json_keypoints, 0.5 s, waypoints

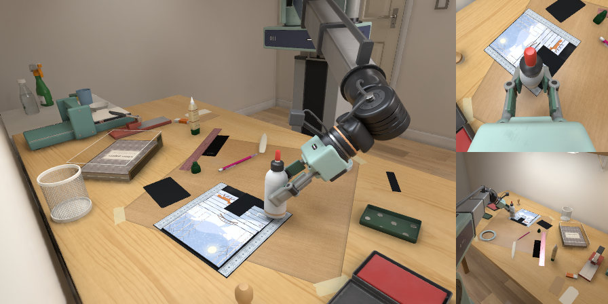R 795 518 66, 58 -49 -65, -65 -76 0, 34. Camera 1151 822 382, -56 -70 -44, -76 64 -5
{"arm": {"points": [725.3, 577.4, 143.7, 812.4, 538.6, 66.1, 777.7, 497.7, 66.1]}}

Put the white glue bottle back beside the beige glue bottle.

{"arm": {"points": [720.2, 429.4, 191.1, 786.1, 362.8, 111.9, 740.9, 338.1, 111.7]}}
